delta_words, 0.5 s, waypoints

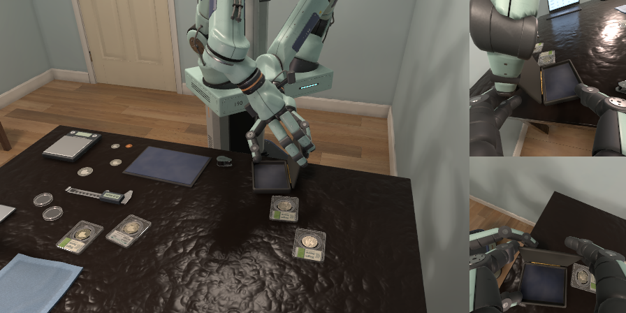R 149 481 798, 61 79 -2, 6 -7 -100, 100, tips 0 -64 176, 15 41 177, -15 76 176. L 111 548 851, 3 49 -87, -97 21 8, 101, tips 0 62 177, 15 -61 178, -15 -62 178. Camera 590, -1 55 83, 100 1 0

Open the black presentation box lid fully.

R right 6 tipaway 0 open 3t500498500i500501500m500501500 L down 4 away 1 tipright 1 open 5t500504500i500500500m500500500
